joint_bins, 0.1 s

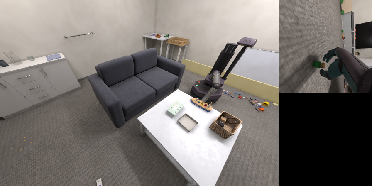R joints -11 96 -17 65 -66 -54 -18, 615 133 55, 56 10 -82, -17 99 0, 33, tips 15 22 125, 23 70 126, 6 71 125, -10 40 66, -21 39 60. Torso joints 175. Base. Camera 2005 -128 1475, -57 -48 -67, -62 78 -3

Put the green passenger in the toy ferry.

128 128 128 128 128 128 128 87 128 128 128 128 128 128 128 127 128 128 128 128 128 128 128 128 128 128 128
